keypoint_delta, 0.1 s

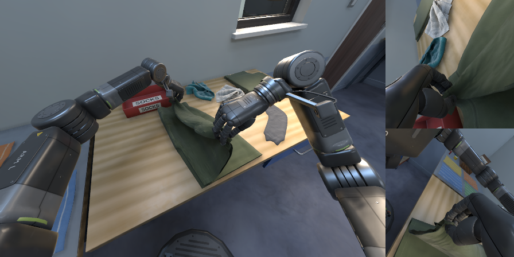R 89 289 230, -23 97 -3, -92 -23 -33, 0, tips 13 48 121, 22 57 126, 3 57 126, -12 50 122, -28 51 109. L -105 392 571, -27 94 23, -83 -10 -54, 0, tips 17 -45 122, 21 -61 126, 4 -58 125, -12 -53 121, -28 -55 110. Base. Head 7 37. Camera 1266, -1 73 69, 100 2 0

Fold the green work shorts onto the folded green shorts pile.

R526517511489497497489495497t507528483i498477490m502488494r500499500l500500500 L505506501493497500493498500t503471484i499523490m500511495r500500500l500500500 B500500500 E500500
